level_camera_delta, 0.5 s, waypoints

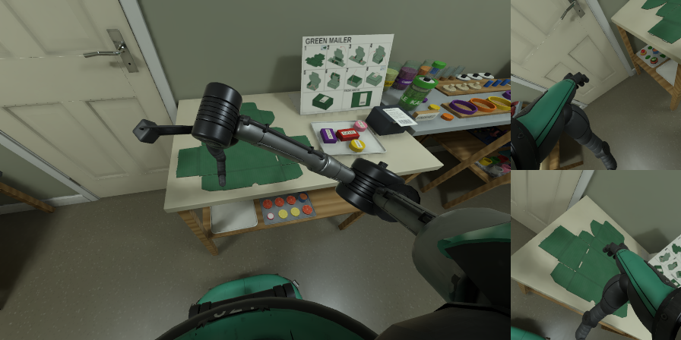R -79 331 286, 0 100 -1, -19 1 98, 96, tips 15 -36 106, 21 130 107, 4 131 108, -13 131 105, -31 124 85. L -508 305 121, 0 100 0, 18 0 -98, 96, tips 16 36 106, 21 -129 107, 4 -131 108, -13 -131 105, -31 -124 85. Base. Head -11 45. Camera 477, 2 79 61, 100 -3 0

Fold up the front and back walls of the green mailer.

R555519550498491498500t500511509i500488509m500488510r500492507l502494506 L564525570497508501500t500488510i500510509m500509508r500509508l502508508 B500500500
